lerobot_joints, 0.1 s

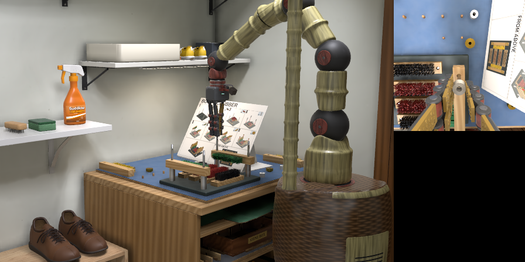R joints -23 0 27 98 0 54 -1, 495 196 188, 0 0 -100, 42 -91 1, 19. Torso joints 198. Base. Camera -1406 1107 541, 91 -39 -17, -40 -92 1
{"j1.pos": -22.9, "j2.pos": -0.2, "j3.pos": 27.5, "j4.pos": 97.9, "j5.pos": -0.3, "j6.pos": 54.5, "j7.pos": -1.5, "grip.pos": 15, "t1.pos": 197.9, "forward.pos": 0.0, "left.pos": 0.0, "turn_left.pos": 0.0}

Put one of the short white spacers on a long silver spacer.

{"j1.pos": -23.0, "j2.pos": 0.0, "j3.pos": 28.0, "j4.pos": 98.3, "j5.pos": -0.3, "j6.pos": 53.4, "j7.pos": -1.4, "grip.pos": 9, "t1.pos": 197.9, "forward.pos": 0.1, "left.pos": 0.0, "turn_left.pos": 0.0}
